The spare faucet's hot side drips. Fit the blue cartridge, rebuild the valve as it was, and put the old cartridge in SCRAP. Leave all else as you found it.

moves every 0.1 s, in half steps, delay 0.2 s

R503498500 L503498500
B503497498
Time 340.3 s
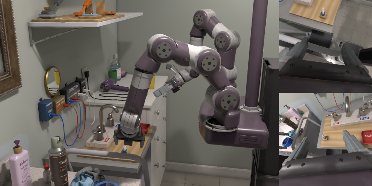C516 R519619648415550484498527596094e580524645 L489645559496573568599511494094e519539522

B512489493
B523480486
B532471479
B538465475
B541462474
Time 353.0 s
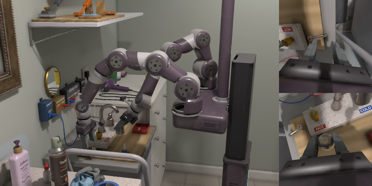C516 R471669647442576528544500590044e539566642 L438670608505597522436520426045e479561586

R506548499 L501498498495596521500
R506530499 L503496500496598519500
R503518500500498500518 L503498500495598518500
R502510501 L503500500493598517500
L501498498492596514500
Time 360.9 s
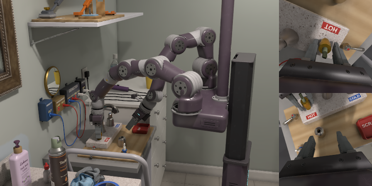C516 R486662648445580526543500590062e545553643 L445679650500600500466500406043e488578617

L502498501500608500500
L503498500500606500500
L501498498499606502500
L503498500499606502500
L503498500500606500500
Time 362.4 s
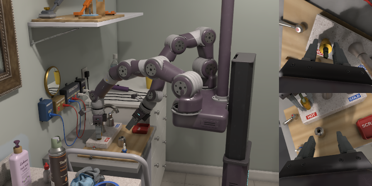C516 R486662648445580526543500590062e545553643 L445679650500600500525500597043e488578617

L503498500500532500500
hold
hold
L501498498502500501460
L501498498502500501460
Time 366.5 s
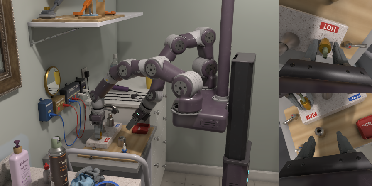C516 R486662648445580526543500590062e545553643 L445678650500600500466500406043e488578617

L500498500499606502500
L500498500499606502500
L503498500499606502500
L503498500499606502500
L503498500500606500500
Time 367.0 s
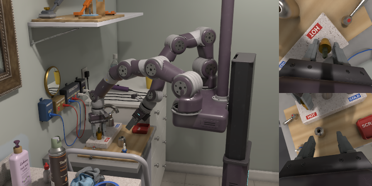C516 R486662648445580526543500590062e545553643 L445678651500600500402500481043e488578617

L501498498500606500500
L501498498499606502500
L502498501499606502500
L502498501499606502500
L501498498500606500500
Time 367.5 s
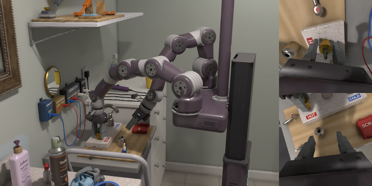C516 R486662648445580526543500590062e545553643 L445678651500600500441500580043e488578617

L501498498500606500500
L503498500500602500500
L503498500500584500500
L503498500502560501500
L501498498502532501500
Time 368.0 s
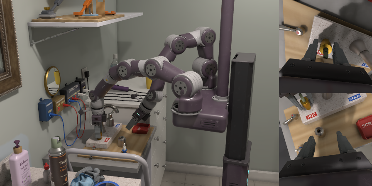C516 R486662648445580526543500590062e545553643 L445678651501600500525500597043e488578617

L501498498499510502500
hold
L502498501500500500460
L502498501500500500460
L503498500500498500465
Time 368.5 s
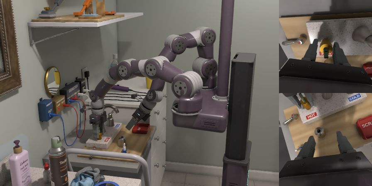C516 R486662648445580526543500590062e545553643 L445678651500600500545500589035e488578617

hold
L501498498500492500500
L501498498500454500500
L501498498500414500500
L501498498500396500500
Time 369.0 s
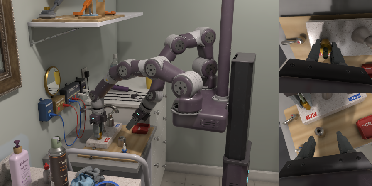C516 R486662648445580526543500590062e545553643 L445678651500600500530500595031e488578617

L501498498501394498500
L501498498503392500500
L501498498502392501500
L501498498502392501500
L500498500502392501500
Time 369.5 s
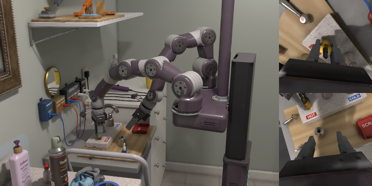C516 R486662648445580526543500590062e545553643 L445678651500600500435500576031e488578617

L500498500502394501500
L500498500502394501500
L500498500503392500500
L500498500502392501500
L500498500502392501500
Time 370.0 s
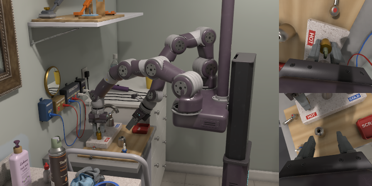C516 R486662648445580526543500590062e545553643 L445678650500600500402500482031e488578617

L500498500503392500500
L498498499502394501500
L498498499502394501500
L498498499503392500500
L498498499502396501500
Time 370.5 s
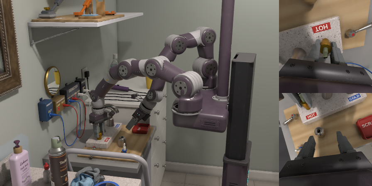C516 R486662648445580526543500590062e545553643 L445678651500600499455499411031e488578618

L498498499502416501500
L498498499502440501512
hold
L500498497502504501500
L501498498500548500500
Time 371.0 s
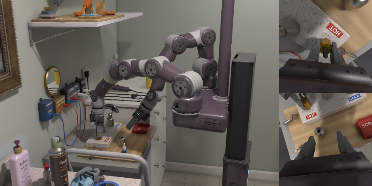C516 R486662648445580526543500590062e545553643 L445678651500600499530499405043e488578617

L503498500500588500500
L503498500500604500500
L503498500499606502500
L503498500499606502500
L503498500500606500500
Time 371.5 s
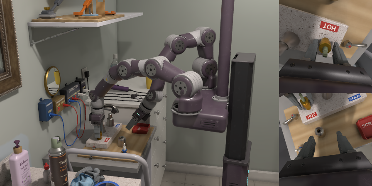C516 R486662648445580526543500590062e545553643 L445678650500600500456500410043e488578617

L500498500500606500500
L500498500499606502500
L503498500499606502500
L503498500500608500500
L503498500500608500500
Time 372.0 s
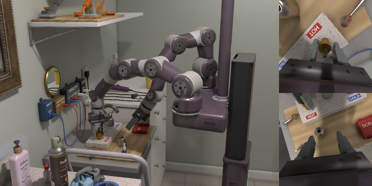C516 R486662648445580526543500590062e545553643 L444678651500600500400500491043e488578617

L503498500499606502500
L503498500499606502500
L501498498500606500500
L501498498500606500500
L503498500499606502500
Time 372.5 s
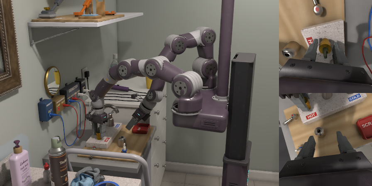C516 R486662648445580526543500590062e545553643 L445678651500600500441500581043e488578617

L503498500500606503500
L503498500502602501500
L501498498500584500500
L500498500500560500500
L502498501500532500500
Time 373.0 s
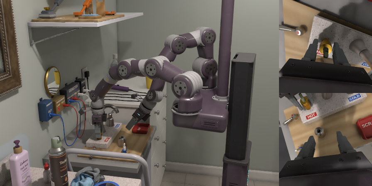C516 R486662648445580526543500590062e545553643 L445678651500600500531500595043e488578617

L503498500
hold
L501498498500498500460
L501498498500500500460
L503498500500500500460
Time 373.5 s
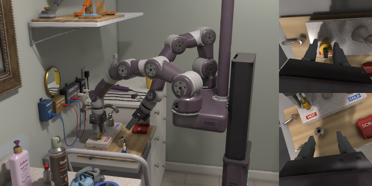C516 R486662648445580526543500590062e545553643 L445678651501600500544500590041e488578617

hold
hold
hold
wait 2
L502498497500454500500
L502498497500408500500
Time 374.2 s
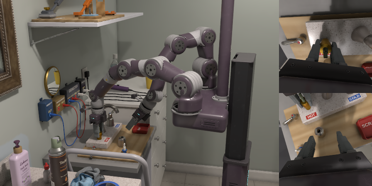C516 R486662648445580526543500590062e545553643 L445678651501600500540499592031e488578617

L501498498500394500500
L501498498500394500500
L501498498500392500500
L501498498500392500500
L503498500501392498500
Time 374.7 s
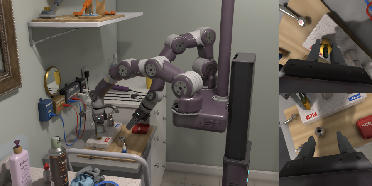C516 R486662648445580526543500590062e545553643 L445678651500600500451500587031e488578617

L502498501501392498500
L500498500501392498500
L500498500500392500500
L500498500500392500500
L500498500503394500500
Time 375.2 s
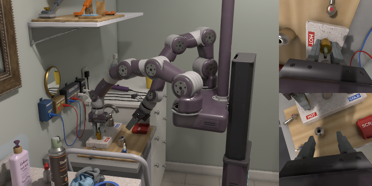C516 R486662648445580526543500590062e545553643 L445678650500600499400500492031e488578617

L500498500503394500500
L500498500501392498500
L499498502501392498500
L497498500502392501500
L498498499502392501500
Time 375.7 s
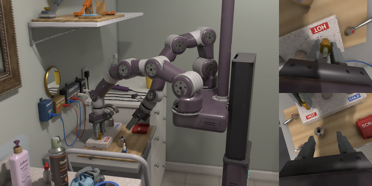C516 R486662648445580526543500590062e545553643 L445678651500600499455499411031e488578618

L498498499502396501500
L498498499502416501500
L498498499502440501512
L498498499502472501500
L498498499502504501500
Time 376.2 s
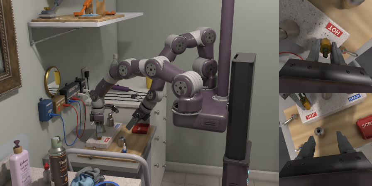C516 R486662648445580526543500590062e545553643 L445678651500600499530499405043e488578618

L501498498500550500500
L503498500500588500500
L503498500500604500500
L503498500499606502500
L501498498499606502500
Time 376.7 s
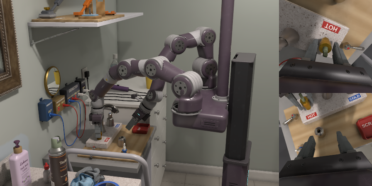C516 R486662648445580526543500590062e545553643 L445678650500600500475500403043e488578617

L501498498500606500500
L502498501500606500500
L502498501499606502500
L503498500499608502500
L503498500500608500500
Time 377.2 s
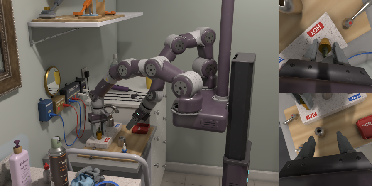C516 R486662648445580526543500590062e545553643 L444678651500600500404500471043e488577617

L501498498500606500500
L501498498499606502500
L503498500499606502500
L503498500500606500500
L503498500500606500500
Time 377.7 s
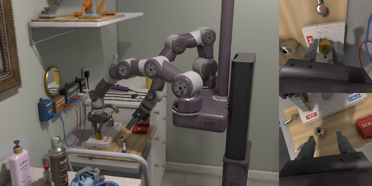C516 R486662648445580526543500590062e545553643 L445678651500600500433500574043e488577617

L501498498499606502500
L501498498500606503500
L502498501500602500500
L503498500500584500500
L503498500500560500500
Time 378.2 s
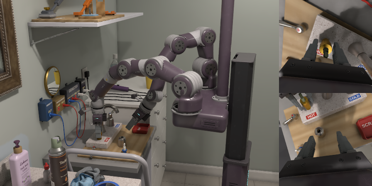C516 R486662648445580526543500590062e545553643 L445678651500600500517500599043e488578617

L501498498500532500500
hold
hold
L503498500500498500460
L503498500500498500460
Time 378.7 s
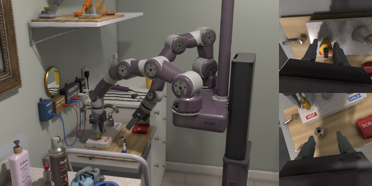C516 R486662648445580526543500590062e545553643 L445678650501600500545500589043e488578617

L502498501500500500462
L501498498
L501498498502492501500
L501498498500454500500
L501498498500414500500
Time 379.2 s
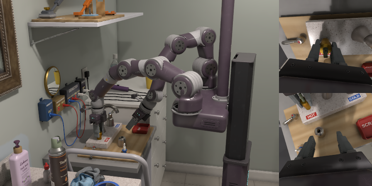C516 R486662648445580526543500590062e545553643 L445678651500600500537500593031e488577617

L501498498500396500500
L501498498500392500500
L501498498500392500500
L501498498501394498500
L501498498501394498500
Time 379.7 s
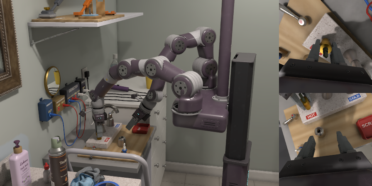C516 R486662648445580526543500590062e545553643 L445678651500600500443500582031e488577617

L500498500500392500500
L500498500500392500500
L500498500502392501500
L500498500502392501500
L500498500501392498500
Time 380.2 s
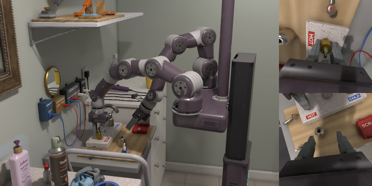C516 R486662648445580526543500590062e545553643 L445678651500600500400500493031e488577617

L500498500503392500500
L500498500502394501500
L498498499501394498500
L498498499503392500500
L498498499502392501500
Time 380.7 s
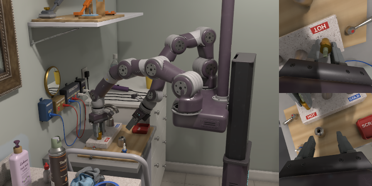C516 R486662648445580526543500590062e545553643 L445678651500600499446500416031e488578617

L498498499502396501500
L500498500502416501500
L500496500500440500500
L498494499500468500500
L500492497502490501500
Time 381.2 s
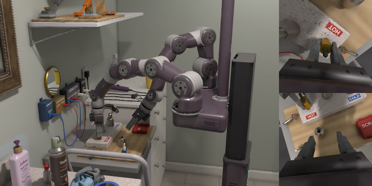C516 R486662648445580526543500590062e545553643 L445678651501600499531499405031e488578618

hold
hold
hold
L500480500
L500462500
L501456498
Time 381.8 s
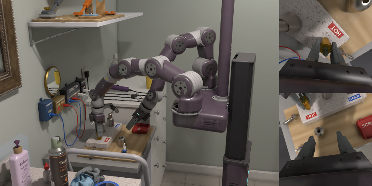C516 R486662648445580526543500590062e545553643 L445677651500600500533500406031e488575617

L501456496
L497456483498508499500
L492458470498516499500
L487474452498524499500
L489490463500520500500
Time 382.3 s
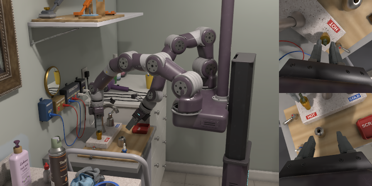C516 R486662648445580526543500590062e545553643 L443665649500600500529500404000e489566614

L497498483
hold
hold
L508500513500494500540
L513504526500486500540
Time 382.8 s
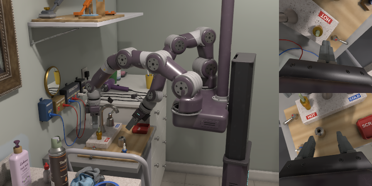C516 R486662648445580526543500590062e545553643 L442663643500600500519500402000e488564612

L516518536500482500540
L518532537500480500516
L512542525
L506548509502496501500
L503540500
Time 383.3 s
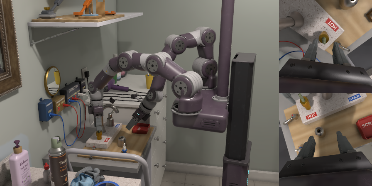C516 R486662648445580526543500590062e545553643 L445669650501600499532499405043e489571617

L502528497
L501514498
L501504498500500500460
L500500500500500500460
L502500501500500503469
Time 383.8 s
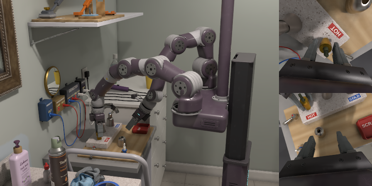C516 R486662648445580526543500590062e545553643 L445677651501600500533500406031e488577617

hold
L502500501500500500500
hold
hold
hold
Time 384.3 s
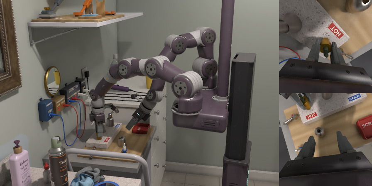C516 R486662648445580526543500590062e545553643 L445677651500600500533500406031e488577618

hold
R502498501500500500474 L502484501
L500466500
L500448500
L500436497502502501500
L498436486503508502500
L493456471500514500500
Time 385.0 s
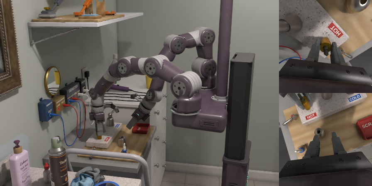C516 R486662648445580526543500590036e545553643 L445672651500600499533499406031e489570617

L482476456498524499500
R494500501 L478492441498532499500
R476500500 L479498436500532500500
R451498500500500503500 L480498435499532502500
R427498503 L479498436499534502500
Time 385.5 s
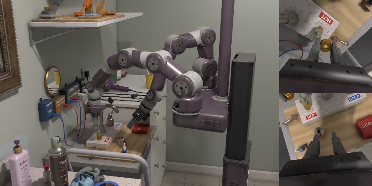C516 R485662648445580526543500590036e544554643 L441664640500600500512500401031e487563609

R412498504502500504500 L479498436497534500500
R403498505 L479498439497532500500
R403498505502500504500 L482500446500530500500
R406496505 L488498458500522500500
R414496503501500506500 L493496471497516500500
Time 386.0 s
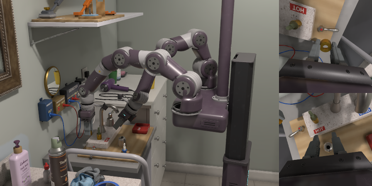C516 R462662649444578527544500590036e529560643 L434664623500600500481500402031e483561599

R433496504 L498496486
R453496504 L501498498500502500500
R476496503
L503496500
L503496500
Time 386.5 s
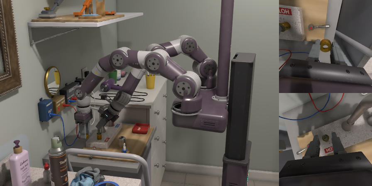C516 R443663650443577528544500590036e520565644 L432664617500600500471500404031e482561597

R503496500
hold
hold
L503498502
hold
L503496502
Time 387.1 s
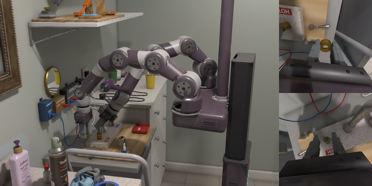C516 R443662650442577528544500590036e520565644 L432664617500600500471500404031e482561597

hold
hold
hold
R496516502
R492534501
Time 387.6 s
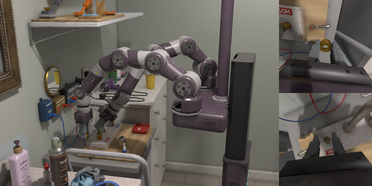C516 R443662650442577528544500590036e520565644 L432664617500600500471500404031e482561597

R496536502
R500528503
R502516501
R503504500500500500464
R504500501
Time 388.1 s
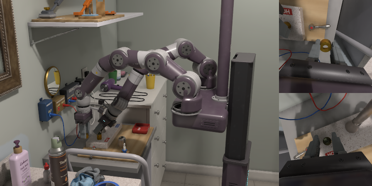C516 R441670651442577528544500590036e518573644 L432664617500600500471500404031e482561597

R504502501
hold
R501502498499500502500
hold
hold
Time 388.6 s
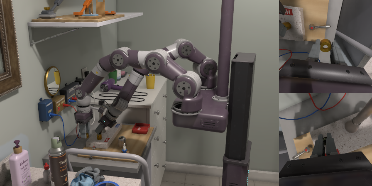C516 R441670651442576529544500590011e518573643 L432664617500600500471500404031e482561597

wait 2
R501494498
R501486498
R501476498
R501468496
R501460496
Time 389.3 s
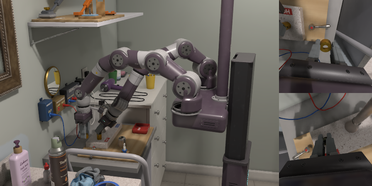C516 R441670651443577528544500590011e518572644 L432664617500600500471500404031e482561597

R500454497
R501450498
R501458498
R503478502
hold
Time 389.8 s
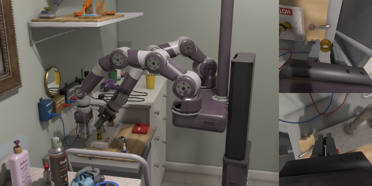C516 R441660650442576528544500590011e520564644 L433664617500600500471500404031e482561597

hold
hold
hold
R503498500
R516498499
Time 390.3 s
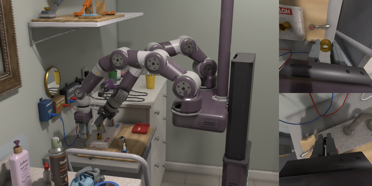C516 R441659651442576528544500590011e520563644 L432664617500600500471500404031e482561597

R541498497
R569498495
R591498493
R601500492
R604500495501502498500
